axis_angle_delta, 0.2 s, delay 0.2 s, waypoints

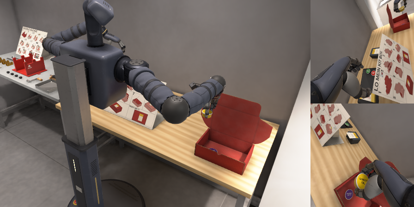R 293 -485 1050, -7 -3 -100, 89 46 -8, 41, tips 15 16 125, 21 71 126, 5 73 125, -12 67 122, -28 90 109. L 419 222 1177, 6 -7 -100, -64 76 -10, 66, tips 15 -6 124, 21 -87 125, 4 -87 125, -12 -88 122, -28 -90 109. Base. Camera -725 -856 1696, 72 48 -50, 57 -82 2

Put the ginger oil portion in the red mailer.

right position: 0.0 -7.0 -7.2; rotation: -0.04 0.01 -1.00 9.7; gripper: 2.7; thumb: 0.1 1.4 -0.2; index: 0.0 -0.9 -0.2; middle: 0.0 -0.5 -0.1; ring: 0.0 0.0 0.0; little: 0.0 0.0 0.0
left position: 0.0 0.0 0.0; gripper: 6.5; thumb: 0.0 -0.1 0.0; index: 0.0 0.0 0.0; middle: 0.0 0.0 0.0; ring: 0.0 0.0 0.0
